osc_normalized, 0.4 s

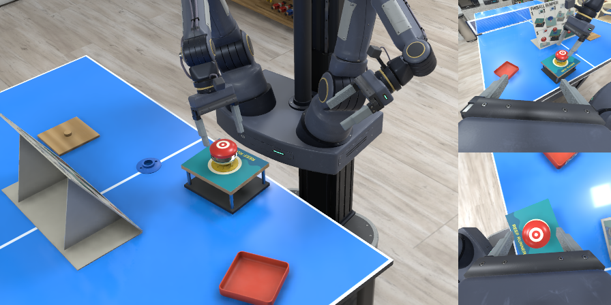R 428 80 231, 13 38 -91, 95 -32 0, 90. L 307 351 335, 71 -50 -49, -64 -76 -15, 110. Camera 1519 1128 1313, -58 -55 -60, -65 76 -7

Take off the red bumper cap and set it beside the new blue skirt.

[0.003, -0.003, -0.196, 0.000, 0.000, 0.000, -0.64, 0.000, 0.000, 0.000, 0.000, 0.000, 0.000, -1.00]
